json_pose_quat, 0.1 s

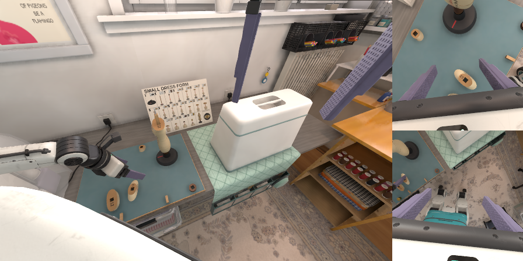R 370 -35 516, 0 0 -100, 0 -100 0, 128. L 316 386 116, 35 -5 -94, -21 -98 -3, 106. Base. Camera 146 29 633, 67 25 -70, 35 -94 0
{"right": {"position": [0.370, -0.035, 0.516], "rotation": [0.001, -1.000, -0.001, 0.001], "gripper": 0.128}, "left": {"position": [0.316, 0.386, 0.116], "rotation": [0.005, 0.978, -0.106, 0.179], "gripper": 0.106}, "base": [0.000, 0.000, 0.000]}

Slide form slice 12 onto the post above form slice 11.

{"right": {"position": [0.370, -0.036, 0.516], "rotation": [0.000, -1.000, -0.001, 0.000]}, "left": {"position": [0.262, 0.408, 0.095], "rotation": [0.022, 0.964, -0.217, 0.154]}}
